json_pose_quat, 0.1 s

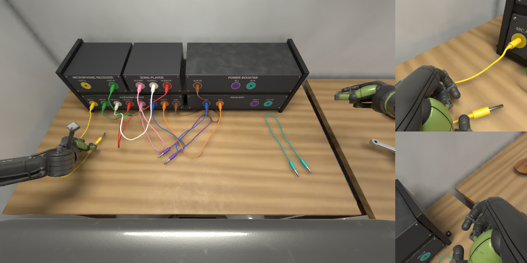R 462 -429 262, 54 51 -66, 56 -81 -18, 14, tips 17 26 106, 17 67 108, 6 43 74, -10 40 66, -22 39 59. L 405 440 36, 48 -19 -86, -37 -93 0, 16, tips 17 -25 107, 17 -68 107, 7 -44 74, -10 -41 66, -21 -39 59. Base. Head 0 58. Camera 90 0 638, 52 0 -85, 0 -100 0
{"right": {"position": [0.462, -0.429, 0.262], "rotation": [0.196, -0.881, -0.235, -0.361], "gripper": 0.014, "thumb": [0.017, 0.026, 0.106], "index": [0.017, 0.067, 0.108], "middle": [0.006, 0.043, 0.074], "ring": [-0.010, 0.040, 0.066], "little": [-0.022, 0.039, 0.059]}, "left": {"position": [0.405, 0.440, 0.036], "rotation": [0.051, 0.946, -0.180, 0.264], "gripper": 0.016, "thumb": [0.017, -0.025, 0.107], "index": [0.017, -0.068, 0.107], "middle": [0.007, -0.044, 0.074], "ring": [-0.010, -0.041, 0.066], "little": [-0.021, -0.039, 0.059]}, "base": [0.000, 0.000, 0.000], "head": [0.002, 1.017]}

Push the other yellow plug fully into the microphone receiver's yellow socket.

{"right": {"thumb": [0.017, 0.027, 0.107], "middle": [0.006, 0.044, 0.074], "ring": [-0.010, 0.041, 0.066], "little": [-0.021, 0.039, 0.060]}, "left": {"position": [0.414, 0.440, 0.028], "rotation": [0.054, 0.944, -0.186, 0.268], "gripper": 0.015, "thumb": [0.017, -0.024, 0.106], "index": [0.017, -0.067, 0.107], "middle": [0.007, -0.043, 0.074], "ring": [-0.010, -0.040, 0.066], "little": [-0.020, -0.039, 0.059]}}
